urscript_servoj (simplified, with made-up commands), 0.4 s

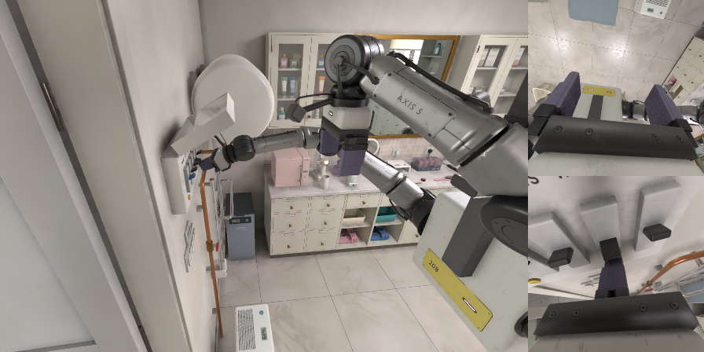R joints -52 141 36 61 91 -25 37, 771 -478 1497, 88 -17 -44, -16 -98 7, 0. L joints 144 -5 -106 44 143 -115 54, 445 -43 1708, 0 0 -100, 0 -100 0, 94. Torso joints 566. Base. Camera 644 381 1903, -10 -87 -47, -99 12 1
right: servoj([-0.9016, 2.4642, 0.6284, 1.0584, 1.5901, -0.4305, 0.6535])
right: rq_move(255)
left: servoj([2.5208, -0.0815, -1.8461, 0.7724, 2.5001, -2.0109, 0.9352])
left: rq_move(0)
set_torso([0.566])
set_base([0.000, 0.000, 0.0000])

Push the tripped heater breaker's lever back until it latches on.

right: servoj([-0.8953, 2.4755, 0.6863, 0.9904, 1.6682, -0.4744, 0.5382])
left: servoj([2.5187, -0.0875, -1.8473, 0.7600, 2.4966, -2.0122, 0.9293])
set_torso([0.567])
set_base([0.000, 0.000, 0.0002])
